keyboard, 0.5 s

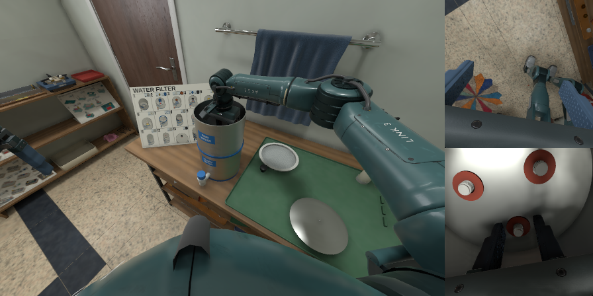R 11 386 486, 6 99 9, -84 0 54, 37. L -439 259 181, 0 100 1, 95 0 31, 110. Base. Head -8 45. Camera 564, 0 70 71, 100 0 0

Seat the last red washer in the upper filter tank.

R> d1 r42 s2 e1
